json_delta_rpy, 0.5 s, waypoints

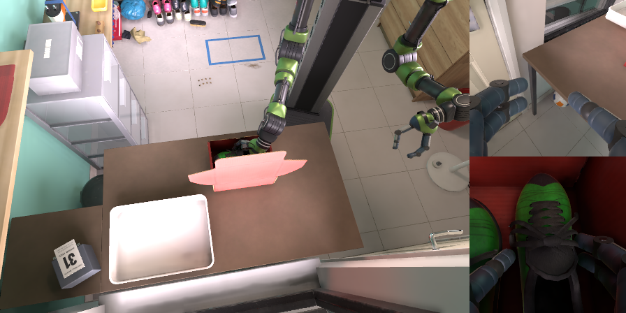R 641 -343 43, 12 -62 -78, -92 -37 15, 65, tips 0 -44 145, 12 37 147, -12 39 146. L 549 268 248, 78 -31 -55, -37 -93 0, 43, tips 0 31 145, 12 -29 147, -12 -29 147. Base. Camera 1102 -293 1171, -37 -5 -93, -23 97 3

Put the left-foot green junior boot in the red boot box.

{"right": {"position": {"x": 4.3, "y": 1.4, "z": 30.2}, "rotation": {"roll": -0.1, "pitch": 0.1, "yaw": 0.1}, "grip": 0.50, "thumb": {"thumb_x": 0.0, "thumb_y": 1.0, "thumb_z": 0.0}, "index": {"index_x": 0.0, "index_y": -0.2, "index_z": 0.1}, "middle": {"middle_x": 0.0, "middle_y": -0.9, "middle_z": 0.0}}, "left": {"position": {"x": 0.2, "y": 0.0, "z": -0.2}, "thumb": {"thumb_x": 0.0, "thumb_y": 0.3, "thumb_z": 0.1}, "index": {"index_x": 0.0, "index_y": -0.4, "index_z": 0.1}, "middle": {"middle_x": 0.0, "middle_y": -0.4, "middle_z": 0.1}}, "base": {"forward": 0.0, "left": -0.2, "turn_left": 0.0}}
